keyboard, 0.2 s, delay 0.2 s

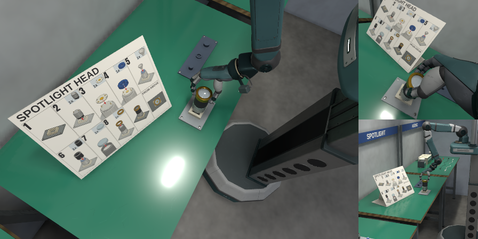R 132 625 368, -16 95 -26, -87 -1 50, 49, tips 20 13 125, 23 75 125, 7 79 125. Camera 757, 7 92 40, 100 -8 0

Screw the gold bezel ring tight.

> z23 thumb -2 -10 0 index 0 14 0 middle 0 11 0
